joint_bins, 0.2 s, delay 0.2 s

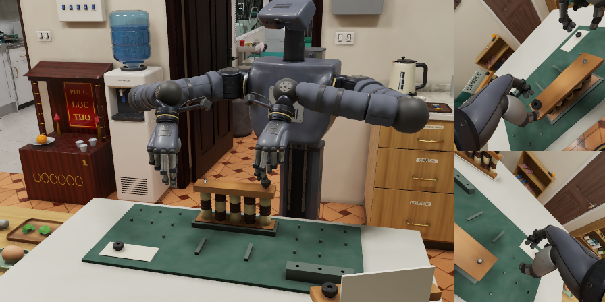R joints 85 43 -73 98 68 -73 33, 609 -150 178, 0 0 -100, 93 36 0, 42, tips 15 19 125, 24 75 125, 6 75 126, -10 40 66, -21 39 59. L joints 93 34 -82 119 60 -93 82, 499 71 180, 0 0 -100, -100 1 0, 37, tips 15 -21 124, 24 -72 125, 6 -73 126, -10 -40 66, -21 -39 60. Torso joints 674. Base. Camera 1493 432 630, -85 -40 -35, -43 90 -2

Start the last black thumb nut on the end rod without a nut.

121 121 127 96 132 143 103 110 128 128 128 128 128 128 128 128 128 128 128 128 128 128 128 135 128 123 127 132 132 130 99 128 128 128 128 128 128 128 128 128 128 128 128 128 128 128 125 128 128 128
